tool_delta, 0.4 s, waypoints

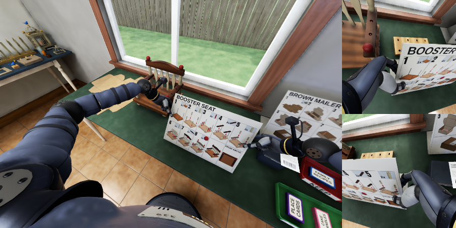R 356 510 252, -75 65 9, 51 48 71, 27, tips 15 26 124, 24 68 125, 7 69 125, -10 40 65, -22 40 57. L 9 511 442, 48 65 -59, -34 -48 -81, 27, tips 15 -26 124, 24 -68 125, 6 -68 125, -10 -41 64, -22 -39 59. Base. Head 14 49. Camera 675, 0 76 65, 100 0 0

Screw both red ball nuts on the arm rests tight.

R500500489500500500501t500500500i500500500m500500500r500500501l500500502 L501500490500500500499t500499500i500500500m500500500r500501502l500500500 B500500500 E500500
